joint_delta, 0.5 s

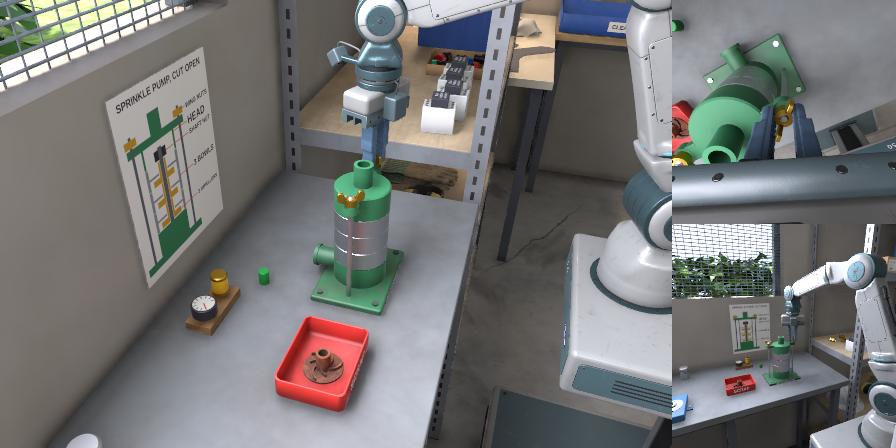R joints -18 15 -4 93 1 72 34, 525 120 203, 0 0 -100, -35 -94 0, 15. Torso joints 441. Base. Camera 303 912 629, 28 -78 -56, -94 -34 1

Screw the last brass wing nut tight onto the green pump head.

R449502438501516500960525 B500500500
